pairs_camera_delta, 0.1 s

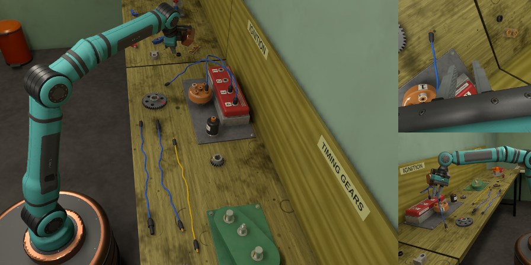R -116 -397 1566, 7 34 94, 10 -94 33, 28. Camera 1884, 3 -71 -71

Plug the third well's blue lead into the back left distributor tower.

position x=-16 y=-23 z=+15 rotation rx=-1.5 ry=-5.5 rz=-10.1
